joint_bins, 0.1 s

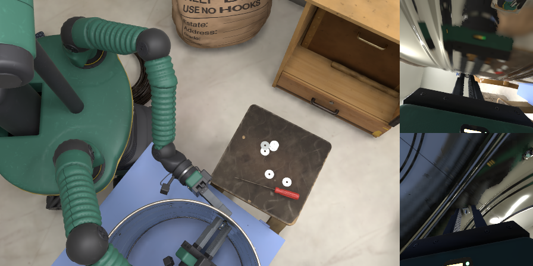R joints 73 51 19 95 65 91 -104, 472 -403 803, 65 76 0, -60 51 61, 30. L joints -23 58 45 100 3 -60 -130, 486 -371 802, 66 -75 -1, 2 3 -100, 13. Torso joints 356. Base. Camera 403 -496 2012, 2 29 -96, 100 -5 0

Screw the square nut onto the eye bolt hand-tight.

128 128 128 128 128 128 128 63 128 128 128 128 128 128 128 1 128 128 128 128
